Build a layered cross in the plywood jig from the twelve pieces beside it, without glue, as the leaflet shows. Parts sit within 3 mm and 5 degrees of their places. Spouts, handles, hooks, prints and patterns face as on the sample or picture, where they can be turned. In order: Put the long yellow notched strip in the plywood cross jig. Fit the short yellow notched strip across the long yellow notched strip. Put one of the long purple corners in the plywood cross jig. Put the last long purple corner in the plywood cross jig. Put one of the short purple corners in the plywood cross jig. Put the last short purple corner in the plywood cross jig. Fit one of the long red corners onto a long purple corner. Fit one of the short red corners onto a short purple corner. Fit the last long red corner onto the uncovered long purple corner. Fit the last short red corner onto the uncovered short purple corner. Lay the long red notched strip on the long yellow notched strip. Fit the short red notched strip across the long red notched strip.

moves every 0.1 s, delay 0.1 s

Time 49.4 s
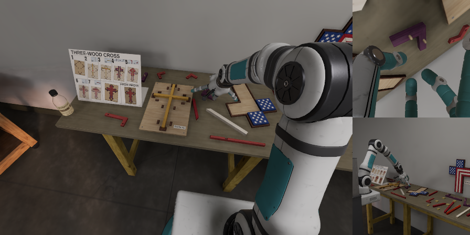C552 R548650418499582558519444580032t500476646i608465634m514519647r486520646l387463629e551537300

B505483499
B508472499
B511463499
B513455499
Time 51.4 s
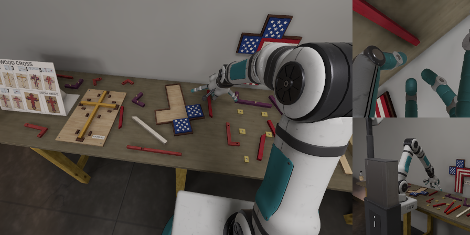C552 R548650418498582557519444580032t500476646i608465634m514519647r486520646l387463629e550537300

hold
hold
hold
hold
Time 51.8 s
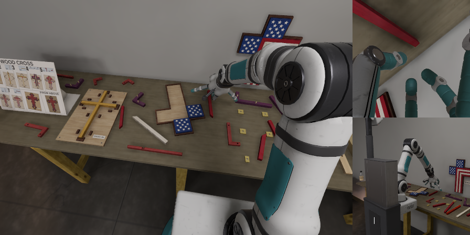C552 R548650418498582557519444580032t500476646i608465634m514519647r486520646l387463629e551537300

hold
R502499499
R510499498500500499500
R521499498498501498500
R535498497494502497500
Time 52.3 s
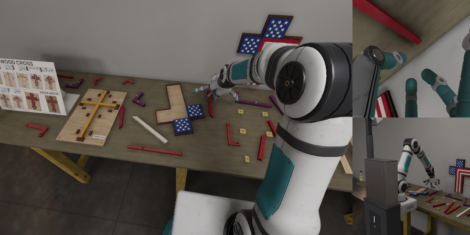C552 R552650418500583556519445581032t500476646i608465634m514519647r486520646l387463629e552537300

R548498498488502496500
R557498498481501497500
R560499499475501499500
R560500499473501501500
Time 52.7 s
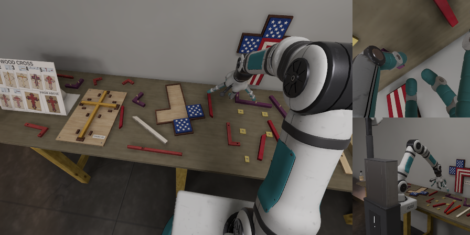C552 R575650417504594533519467592032t500476646i608465634m514519647r486520646l387463629e559542308

R557502499473501503500
R551511498479501503500
R544522496486500503500
R527526496493500502500
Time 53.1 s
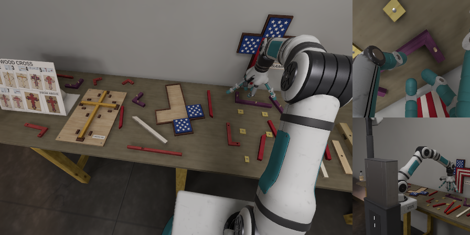C552 R597655415500600502520498598032t500476646i608465634m514519647r486520646l387463629e570556322

R510523498
R501514499500500499500
hold
hold
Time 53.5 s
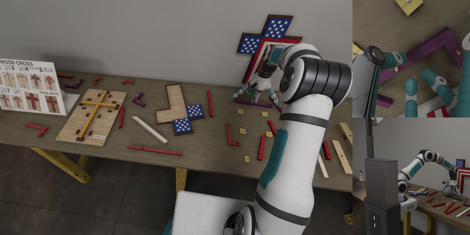C552 R600662415500600500520500598032t500476646i608465634m514519647r486520646l387463629e572560325

hold
hold
hold
R499500500
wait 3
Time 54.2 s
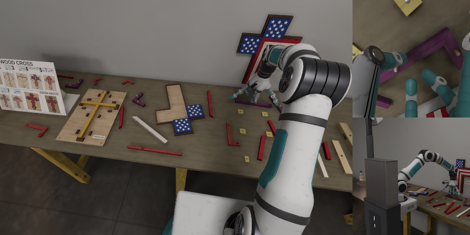C552 R599662415500600500520500598032t500476646i608465634m514519647r486520646l387463629e571560325

R500504499
R500510499
R500511499
R500509499
R500506499
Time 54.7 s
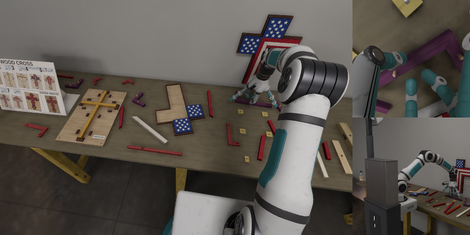C552 R599666415500600500520500598032t500476646i608465634m514519647r486520646l387463629e572562326

R500504499
hold
hold
Rt500501500i505498495m499498500r500499500
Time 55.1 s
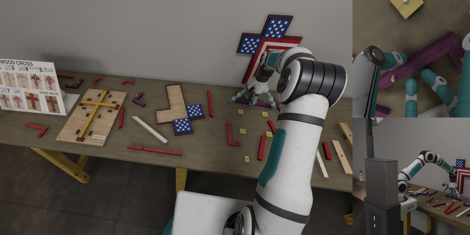C552 R599668415500600500520500598032t500476646i608465634m514519647r486520646l387463629e572562327

Rt500505500m497496500r502497500
Rm497495500
Rt500505500m497495500r503497500
Rt500505500m497495499r503496500
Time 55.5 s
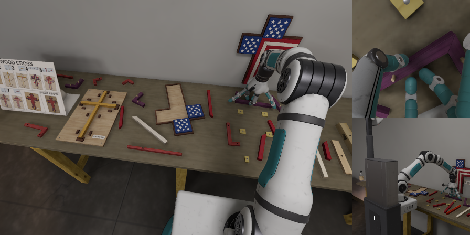C552 R599668415500600500520500598023t500481646i609464633m511515647r488517646l387463629e572562327

Rt500505500m496495499
Rt500505500m497496500r503496500
Rt500503500m500501500r503496500
Rt500499500m501501500r503496500
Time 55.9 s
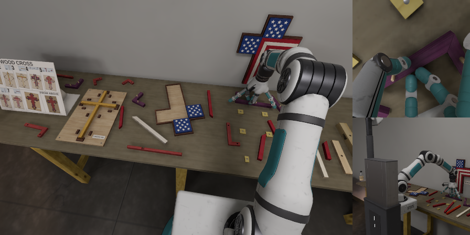C552 R599668415500600500520500598013t500487647i609464632m508512647r491513647l387463629e572562327

Rr503496500
Rr503495500
Rr503495500
Rr503495500
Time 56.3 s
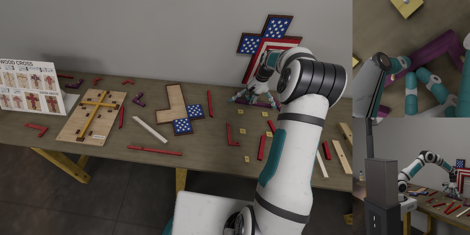C552 R599668415500600500520500598012t500484647i609464632m509513647r494509647l387463629e572562327

Rr504494502
Rt500508496i502499498m496494497r505493496l501500502
Rt500516491i499500500m491488492r509488489l503501503
Rt500522486i497501503m488484488r511485483l506502505
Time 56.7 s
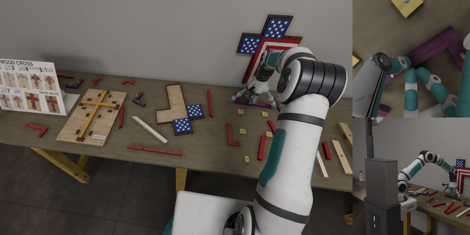C552 R599667415500600500520500598006t500486646i608465633m508509645r496506649l388464630e572562327

Ri495502504l506502505
Ri496502503m491493493l506502505
Ri496502503m495498497r511481485l506502505
Ri495502504l506502504
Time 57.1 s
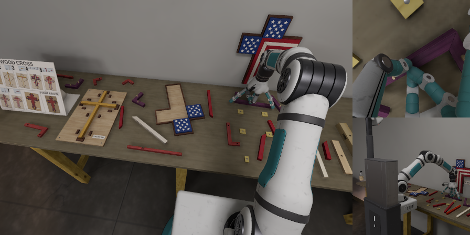C552 R599668415500600500520500598000t500488645i602467638m502499639r496509648l396466636e572562327

Ri494502504l506502504
R500499499i496501502l506502504
R500497499i499500500l507502504
R500490499t500518488i498500501l507502504
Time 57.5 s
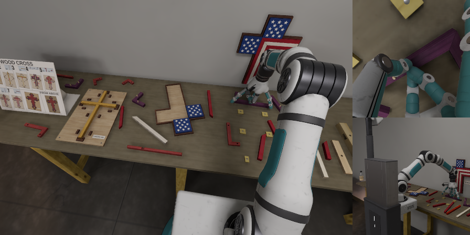C552 R599667415500600500520500598000t500490644i597469641m502500639r497509647l403468641e572562327

R500481499i496501502m495497497l507502504
R499468499l506502503
R497459498501501500500t500496503i517495487m505511508r500497500l480494486
R496470498501502500500t500500503i519494486m503508508r501494502
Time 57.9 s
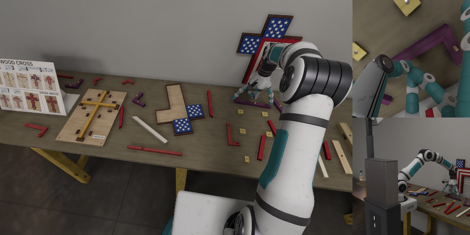C552 R598655415500600501520499598000t500490645i597468641m503500639r496508648l405469642e570557323

Rm502507507
Rt500505500m498502503
R500499499t500506500m496498503l498499498
R501501498t500504499m495496502r504496498
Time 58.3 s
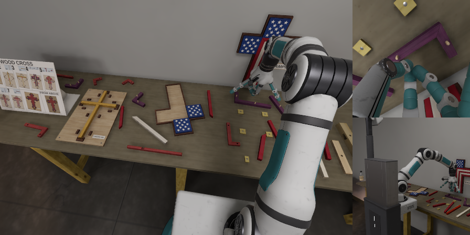C552 R598653415500600501522499598000t500492647i612464629m507506648r494505651l388464630e570556322

R501505498499500500500t500509495i496501503m493494495r509491495l503501502
R501513498t500505497i494502505m495497495r506495497l506502505
R501519499r506495497
R501519499t500501498i498501502m497500496r504498498l502501502
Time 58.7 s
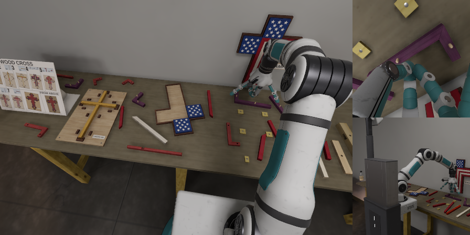C552 R598658415500600500522500598000t500494647i608465633m507506648r495504650l392465633e570558324

R501515499t500492499i502499498m501506498r498506499l498499498
R500507499t500484500i505498496m506512499r493512498l495498496
R500502499t500484501i505498496m507512500r491515499l495498496
Rr492513499
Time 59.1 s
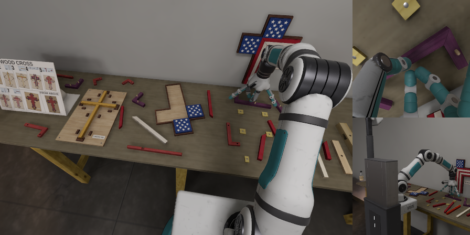C552 R598662415500600500522500598020t500480647i612463630m511515646r490513648l388464630e571559325

Rt500496500r496507498
Rm501502500
R500500499
R500505499
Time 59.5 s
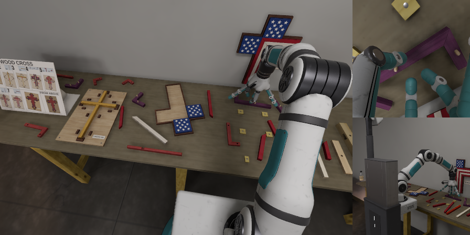C552 R598663415500600500522500598031t500476647i613463629m514519647r486519646l387463629e571559325

R500510499
R500511499
R500509499
R500506499
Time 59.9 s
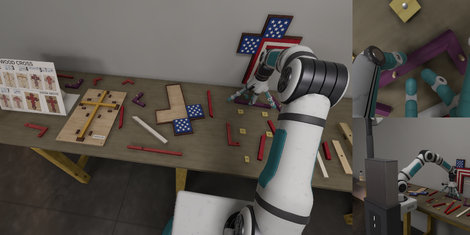C552 R598667414500600500522500598032t500476647i613463629m514519647r486519646l387463629e571561326

R501503499
hold
hold
R500499499t500502500m499498500r501498500
Rt500505500m497496500r502496500
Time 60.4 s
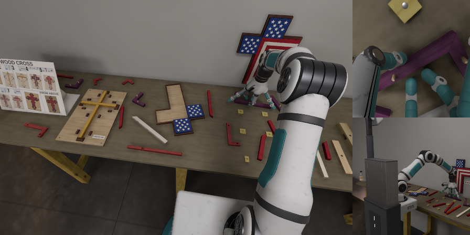C552 R598668414500600500522500598031t500477647i613463629m514519647r486519646l387463629e571561326

Rr503496500
Rt500505500m497496500r503496500
Rt500505500m497496500r503496500
Rt500505500m497496500r503496500
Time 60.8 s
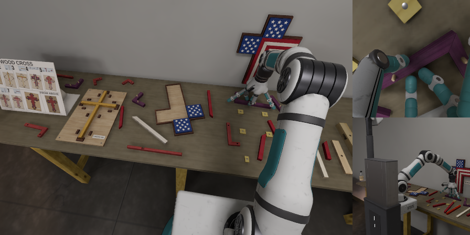C552 R598668414500600500522500598019t500483647i613463629m510514647r489514647l387463629e571561326

Rt500505500m497496500r503496500
Rt500499500m499500500r503496500
Rt500504498m498497498r502497498
Rt500506496i498501502m497495496r502497497l502501502
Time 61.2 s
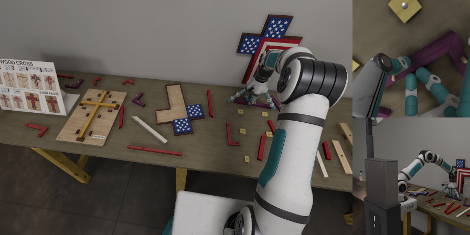C552 R598668415500600500522500598013t500485647i613463629m508512647r492511647l387463629e571561326

Rt500507497i497501503m497495497r502497497l503501503
Rt500505498i496502504r502496498l504501504
Rt500505498i496501504m497495498r503496498l504501504
Rt500506497i496501503m496494497r503495497l504501503
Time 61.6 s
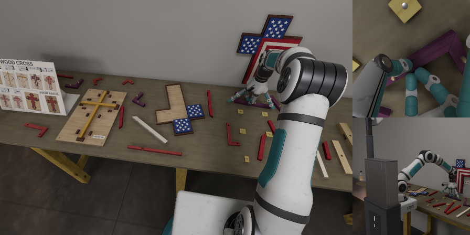C552 R598668415500600500522500598009t500489645i609465633m507511646r493511646l391464633e571561326

Ri496501503r504494496l504501503
Rt500507496i496501503m496493496l502501502
R500498499t500508495i494502504m495492495r504493495l500501500
R500497499
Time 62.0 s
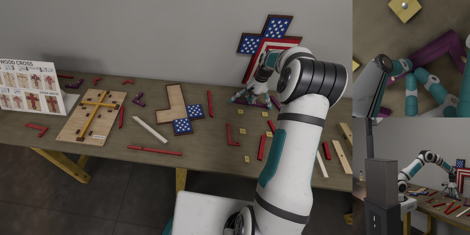C552 R598668414500600500522500598009t500489646i603466637m507511646r493511646l397467638e571561326

R500494499t500510494i494502504m495491494r505492495l501500500
R500492499t500511494i494502504m494491494
R500492499t500512493i493502504m494490493r506491494l499499499
R501493500
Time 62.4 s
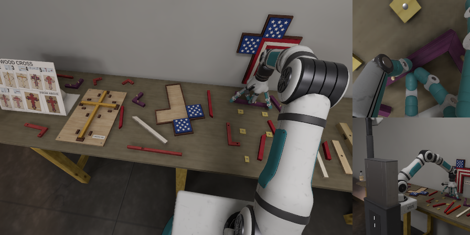C552 R598666414500600500522500598009t500489646i596469642m507510646r493511646l402468641e571560326

R501495500i496502502l498499499
Ri496502502
hold
hold
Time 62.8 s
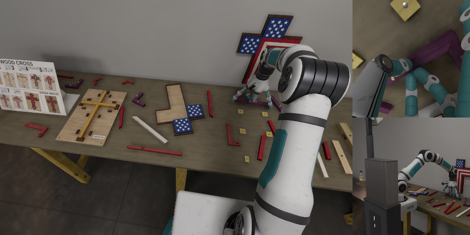C552 R598665415500600500522500598009t500489646i591471644m507510646r493511646l401467640e571560325

R500497499
R500495499
R500490499
R500483499
R498470498501501500500
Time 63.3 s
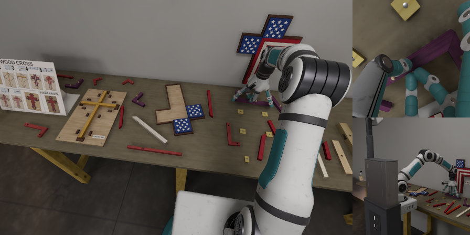C552 R598662414500600500522500598009t500489646i590471645m507510646r493511646l400467640e571559324

R494459498501502500500
R480457496503506500500
R465462494507510499500
R453471491511514499500
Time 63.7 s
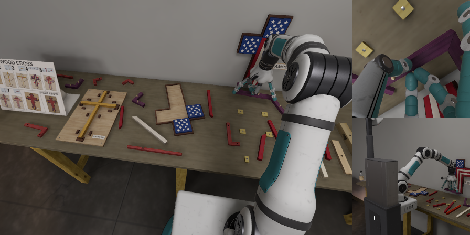C552 R592646414500600504528496596009t500489646i590471645m507510646r493511646l400467640e565549316

R448479489515515500500
R446487489517516502500
R446491489519516504500
R446495489519515507500
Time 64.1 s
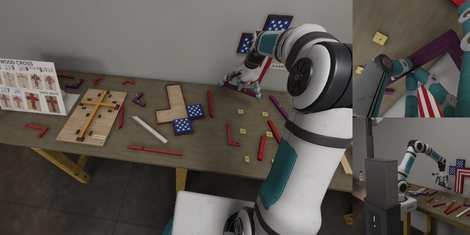C552 R570638410503597526549476584008t500489646i590471645m507510646r493511646l400467640e555537299

R445497489518514510500
R445499489516514512500
R446500489513513513500
R450499491509512514500
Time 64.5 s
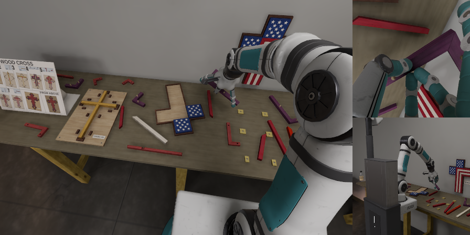C552 R545637406498587549570466563008t500489646i590471645m507510646r493510646l400467640e550532286

R456499492506510514500
R467499494503507511500
R478499495501504507500
R489499497500502504500
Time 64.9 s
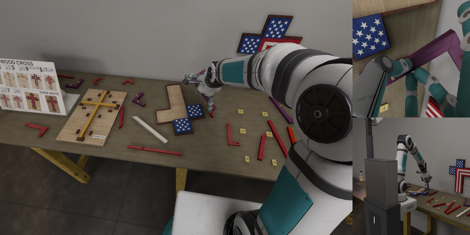C552 R528637404491582557583475550008t500489646i590471645m507510646r493510646l400467640e548531284

hold
hold
hold
R501498499
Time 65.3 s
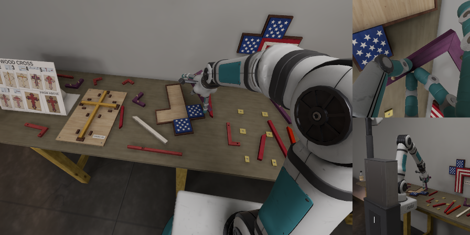C552 R526637403489582556584477549008t500489646i590471645m507510646r493510646l400467640e547531283

hold
R502498499
R502498499
hold
hold
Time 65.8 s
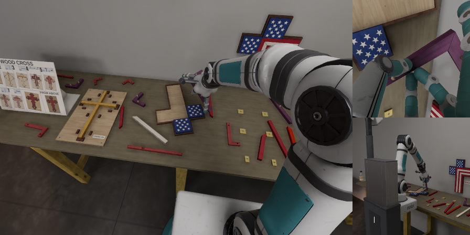C552 R526637403489582556584477550008t500489646i590471645m507510646r493510646l400467640e548531283

B499503500
B498510500
B496521501
B493533501
B491542501
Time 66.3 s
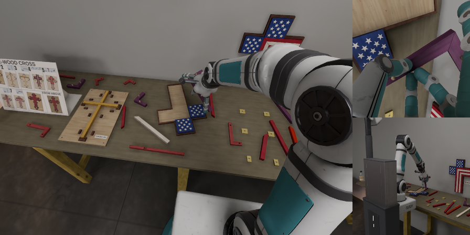C552 R526637403489582556584477550008t500489646i590471645m507510646r493510646l400467640e544531283

B489548501
B488552502
B488553502
B489552501
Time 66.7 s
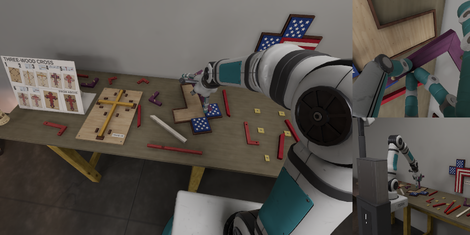C552 R526637403489582556584477550008t500489646i590471645m507510646r493510646l400467640e544531283

B490548501
B491542501
B493533501
B495523501
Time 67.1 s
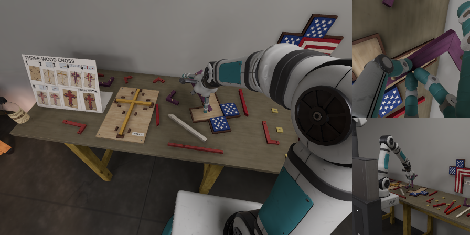C552 R527637403490582556584477550008t500489646i590471645m507510646r493510646l400467640e547531283

B497511501
hold
hold
hold
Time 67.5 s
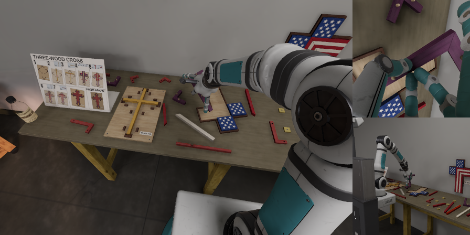C552 R527637403489582556584477549008t500489646i590471645m507510646r493510646l400467640e548531283

hold
hold
hold
hold
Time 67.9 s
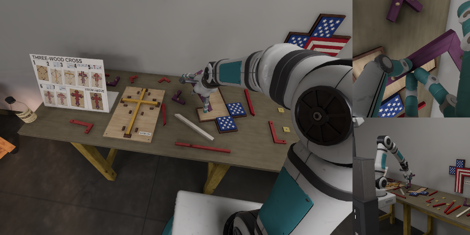C552 R526637403489582556584477550008t500489646i590471645m507510646r493510646l400467640e548531283

R500499499
R493499498500502502500
R483498496499504505500
R471498494496506508500
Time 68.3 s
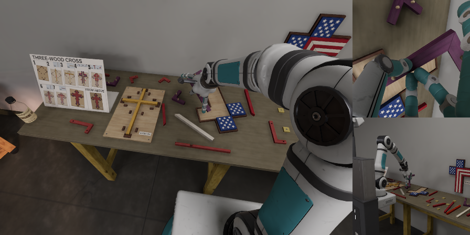C552 R523637403488582556586480547008t500489646i590471645m507510646r493510646l400467640e547531283

R461498493493508510500
R452499493490510511500
R447499492487512510500
R445498492484513508500
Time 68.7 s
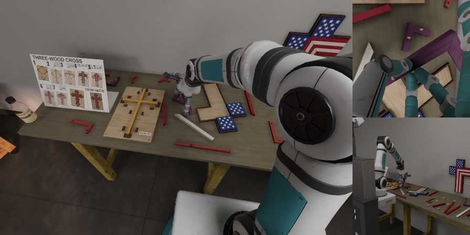C552 R503637400484587546594499535008t500489646i590471645m507510646r493510646l400467640e542532287

R445498492481513505500
R445498492480514502500
R445500492481514500500
R446504492482515498500
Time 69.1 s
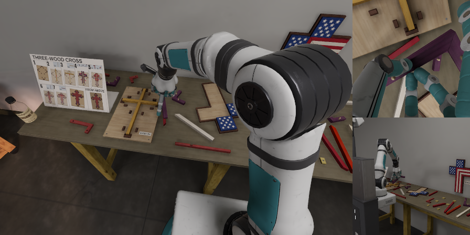C552 R479638396488597522599509513008t500489646i590471645m507510646r493510646l400467640e531539298

R447509493483515497500
R449517493487514497500
R454524493490513497500
R469532494495509498500
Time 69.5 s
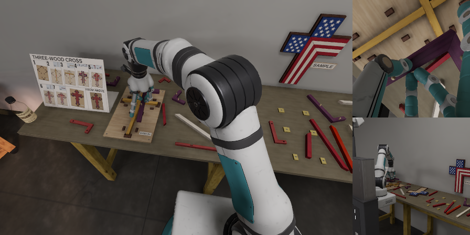C552 R457645392497600503599504490008t500489646i590471645m507510646r493510646l400467640e516553310

R485537497498505499500
R496531499
R500521499
R501509499
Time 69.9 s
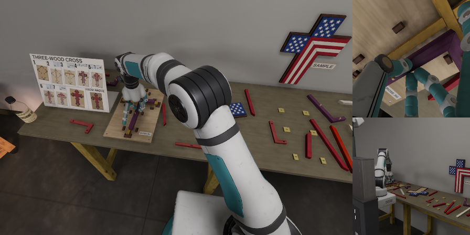C552 R453659391498600501599502486008t500489646i590471645m507510646r493510646l400467640e511559314

hold
hold
R501501498
R502503498
R502504498
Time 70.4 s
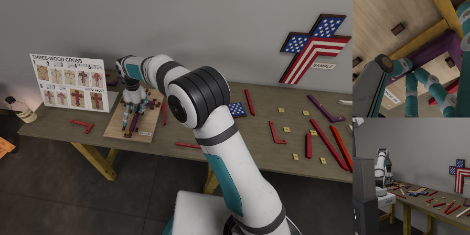C552 R453660391498600501599503486008t500489646i590471645m507510646r493510646l400467640e511559314

R501504499
R500504499
R500503500
R500503500
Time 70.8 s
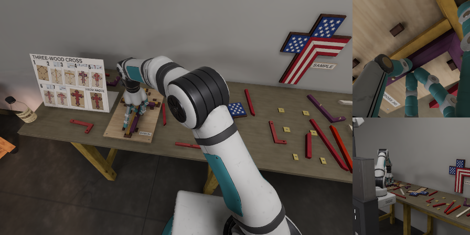C552 R453663391498600501599503486008t500489646i590471645m507510646r493510646l400467640e511560315

R501503500
R501503499
R501503499
R500502499
